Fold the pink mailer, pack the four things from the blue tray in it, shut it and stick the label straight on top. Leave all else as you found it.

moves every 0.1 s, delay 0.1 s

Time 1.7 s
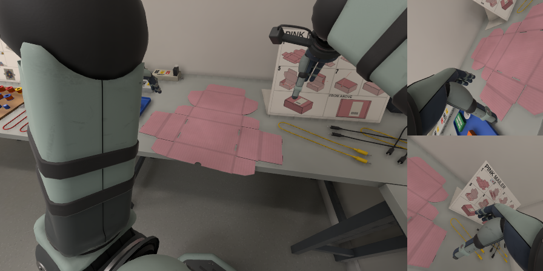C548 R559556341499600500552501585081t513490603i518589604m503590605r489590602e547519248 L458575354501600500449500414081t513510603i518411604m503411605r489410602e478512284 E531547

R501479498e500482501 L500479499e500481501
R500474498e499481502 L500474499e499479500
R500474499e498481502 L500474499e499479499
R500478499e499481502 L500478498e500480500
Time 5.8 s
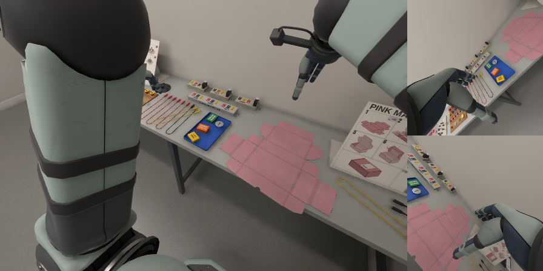C548 R560556341500600500552500585081t513490603i518589604m503590605r489590602e549518250 L459575354501600500449500414081t513510603i518411604m503411605r489410602e480511285 E531547

hold
hold
hold
hold
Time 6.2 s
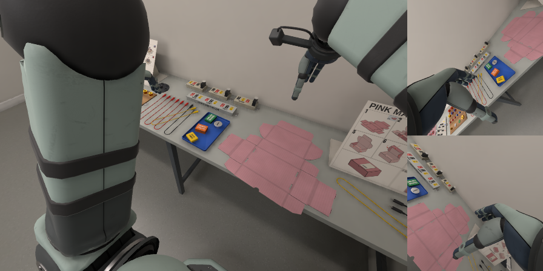C548 R559557341499600500552501585081t513490603i518589604m503590605r489590602e547518248 L458575354500600500449500414081t513510603i518411604m503411605r489410602e478511284 E531547

hold
R502500499
E490500
E464500
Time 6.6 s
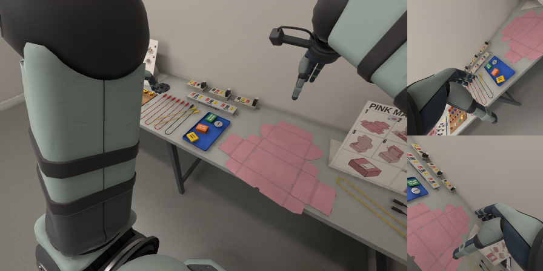C548 R560557341499600500552501585081t513490603i518589604m503590605r489590602e547518248 L458575354501600500449500414081t513510603i518411604m503411605r489410602e478511284 E531547

E432500
E407499
E400499
E414499
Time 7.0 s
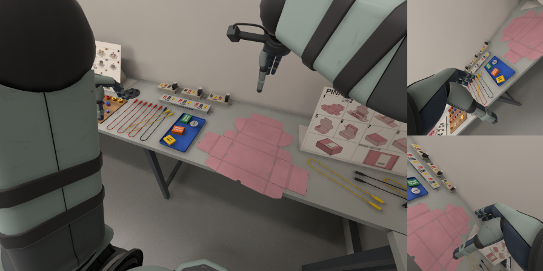C548 R532557352500600500531500595081t513490603i518589604m503590605r489590602e542518259 L430575340501600500470500405081t513510603i518411604m503411605r489410602e466511278 E518547

E445500
hold
hold
L501499498
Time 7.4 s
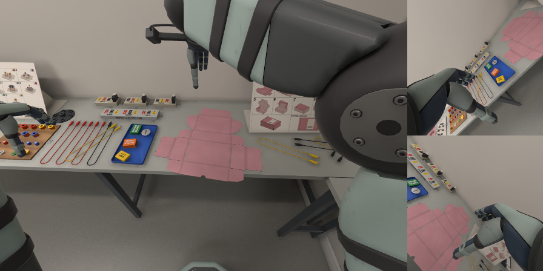C548 R495557356500600499502501600081t513490603i518589604m503590605r489590602e531518269 L401575315501600500499500400081t513510603i518411604m503411605r489410602e453511265 E501547

hold
hold
hold
R514517501499499499500 L511513513500503501500
R526535504499498498500 L521528527499505502500
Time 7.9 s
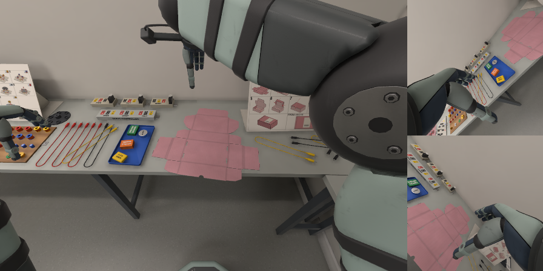C548 R494557356500600499500501600081t513490603i518589604m503590605r489590602e531518270 L400576315500600500500500400081t513510603i518411604m503411605r489410602e453511265 E500547

R532542507498497499500 L525533534498506503500
R533542508498497499500 L525533534498507503500
R531541506499498498500 L524533532499507502500
R529540503499498498500 L523533531499506502500
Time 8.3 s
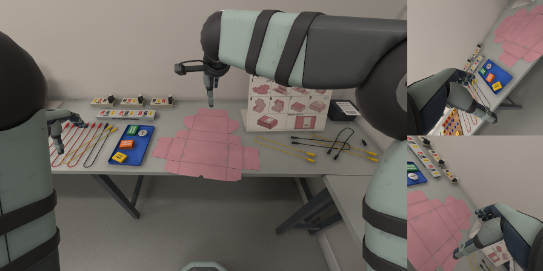C548 R507576359503600497496504600081t513490603i518589604m503590605r489590602e542517274 L410590329497600497490497401081t513510603i518411604m503411605r489410602e457517275 E500547

R529540503498498498500 L522532531499506502500
R530540505498497498500 L523532532499506502500e500514515
R531541506498497498500 L524533532499506503500e493508510
R530540506498498498500 L523531532499507503500e493511513
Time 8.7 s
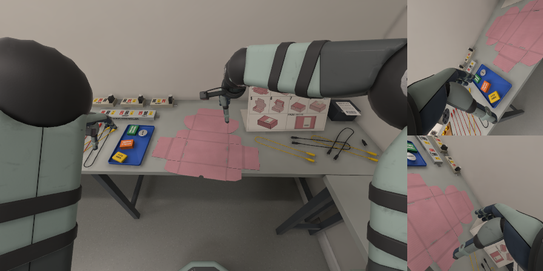C548 R520594361506600494493507600081t513490603i518589604m503590605r489590602e551520280 L420605344493600495481494402081t513510603i518411604m503411605r489410602e460525284 E500547

R530540505498498498500 L523531532499507502500
R530541505499498498500 L523532532499506502500
R530541506499498498500 L523533532499506503500
R530540506498497498500 L524532531499506503500
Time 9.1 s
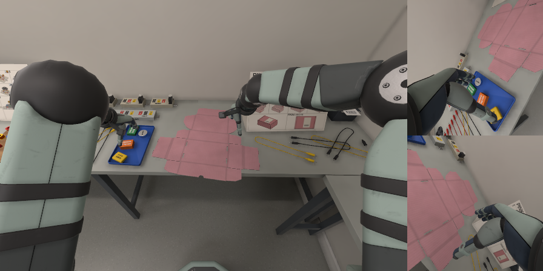C548 R533613364509599492490509599081t513490603i518589604m503590605r489590602e558527287 L430620359489599494471491405081t513510603i518411604m503411605r489410602e458533291 E500547

R530540506498497498500 L524532531499507502500
R530540505498498498500 L523532531499507502500
R529541505499498497500 L522533532499506502500
R529540505499498497500 L522532532500506502500
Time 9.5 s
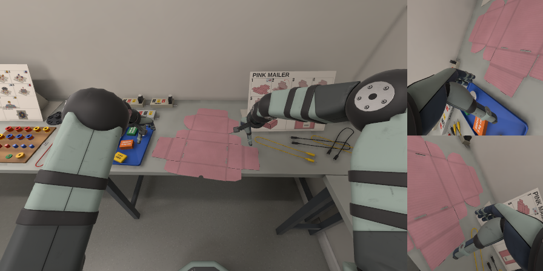C548 R547631367513599489486513598081t513490603i518589604m503590605r489590602e564537293 L440634373484598493462487408081t513510603i518411604m503411605r489410602e458547299 E500547

R529540505498498498500 L522532531500506502500
R528538505498498498500 L521530529499506502500
R518523503499498499500 L513518518
R505506500 L504504505
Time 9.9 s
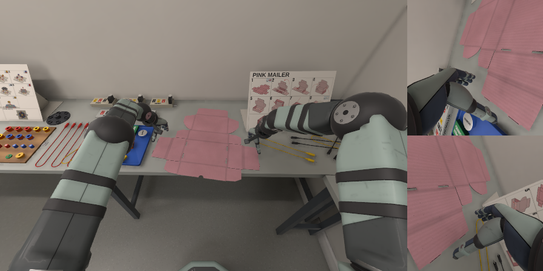C548 R559648370517598486484516597081t513490603i518589604m503590605r489590602e567549299 L449648386481598492455484412081t513510603i518411604m503411605r489410602e452566306 E500547

R500498498501500500500
L500497497501501500500
L500499498
R499503500 L499503499
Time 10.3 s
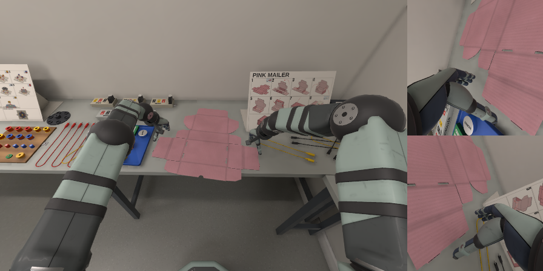C548 R560648370516598487483516597081t513490603i518589604m503590605r489590602e568550300 L449648388480598493454484412081t513510603i518411604m503411605r489410602e452569307 E500547

R500515501 L498514498
R502526501 L497523496
R502522500 L498520497
R501513499e502515504 L500512497
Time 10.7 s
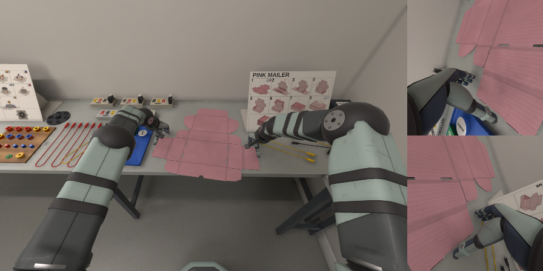C548 R560656370516598487483516597081t513490603i518589604m503590605r489590602e568555301 L448655387480598492454484413081t513510603i518411604m503411605r489410602e451573307 E500547

R499505493 L500505492
R498500487 L499500486
R499500487 L499498486
R500500491500499500500 L499499487500499500500
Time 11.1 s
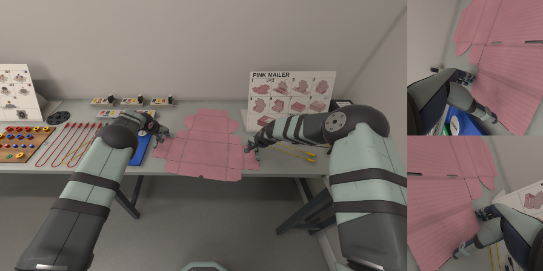C548 R560659368516598487483515597081t513490603i518589604m503591605r489590602e569557302 L448658384480598493454484412081t513510603i518411604m503411605r489410602e452573307 E500547

R500500490500498500500 L499500483500498500500
R499499486499498500500 L498499477500497500500
R500499482499497500500m501498501 L498498471500497500500
R500499481500497500500 L498498469500497500500e509479494
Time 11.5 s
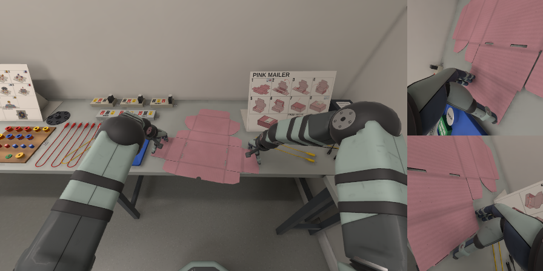C548 R559658363517598488480516597081t513490603i518589604m503591605r489590602e571554300 L447658376481598492457485411081t513510603i518411604m503410605r489410602e458566305 E500547

R500499482500497500500 L498499471500497500500e501479495
R499499484500497500500 L498499474500497500500e499483496
R499500489m500499500 L498500481e499489497
R500500493499499500500m499500499 L500500488e498495499
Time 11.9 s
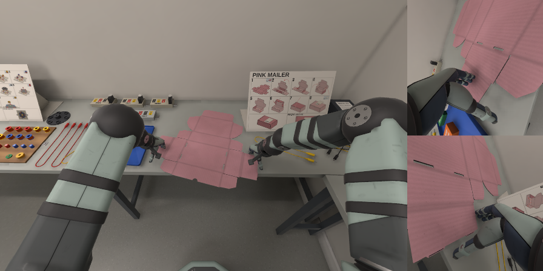C548 R559658356517598489476515596081t513490603i518589604m504589606r489590602e574551299 L447657364481598492461485409081t513510603i518411604m503410605r489410602e461556303 E500547

R500499496 L500499494e498498500
Rm500501500 Le498501501
Rm500501500
hold
hold
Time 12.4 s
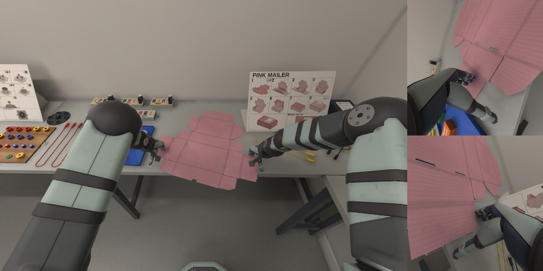C548 R559659355517598488476516596081t513490603i518590604m503590605r489590602e574550298 L447658362481598492461485409081t513510603i518411604m503410605r489410602e461554302 E500547

hold
R499499498i500499500
L499499498
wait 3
L502494515500502500500
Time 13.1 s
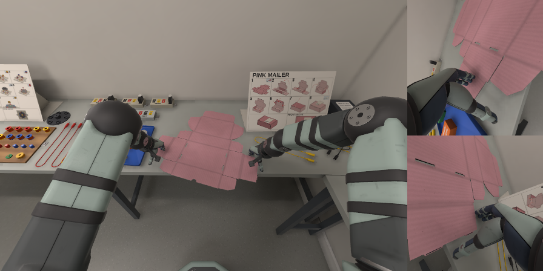C548 R559659355517598488476516596081t513490603i518589604m503590605r489590602e574550298 L447658362481598492461485409081t513510603i518411604m503410605r489410602e461554302 E500547

L505489531500505500500
L505492538500508500500
L503498538500510500500
Ri500501500 L502501535500510500500
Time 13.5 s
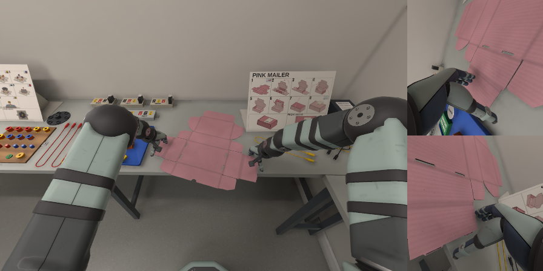C548 R559659355517598488475516596081t513490603i518589604m503590605r489590602e574550298 L448655373480598493455484412081t513510603i518411604m503410605r489410602e456559304 E500547

L503500531500509500500
L502500526501508500500
Ri500499500 L501503516502505499500
L500506507e487532498
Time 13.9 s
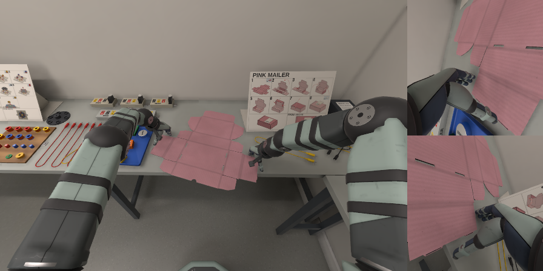C548 R559659355517598488475516596081t513490603i518590604m503590605r489590602e574550298 L449656388479598494443483420081t513510603i518411604m503410605r489410602e446577307 E500547

L500507501e494521498
R499499499501503500500 L500506495e499507500
R496500498501509500500 L499502489500501500500e504489500
R493501498500513500500 L498500485500500500500
